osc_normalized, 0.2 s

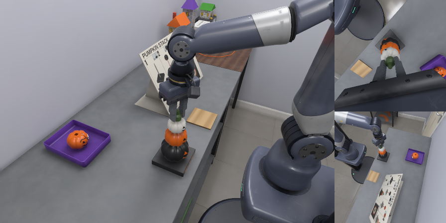R 426 88 206, 0 0 -100, 49 87 0, 25. Base. Camera 259 574 630, 30 -72 -63, -91 -41 3

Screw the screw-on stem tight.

[0.000, -0.002, -0.001, 0.002, 0.006, -0.613, 0.76, 0.000, 0.000, 0.000]
